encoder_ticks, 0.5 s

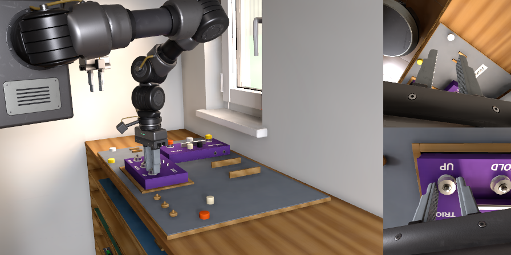R joints 99 8 -126 123 -56 -10 -160, 380 -110 65, 0 0 -100, 2 100 0, 29. L joints 129 51 -126 118 -75 19 70, 450 375 263, 0 0 -100, 99 14 0, 30. Torso joints 756. Base. Camera -218 -1070 420, 60 77 -21, 78 -62 -4
3178,2140,616,3445,1414,1938,228,29,3518,2629,615,3395,1190,2263,2848,30,756,0,0,2048

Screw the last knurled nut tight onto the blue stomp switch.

3164,2150,636,3445,1390,1934,538,0,3518,2629,615,3395,1190,2263,2848,30,756,0,0,2048
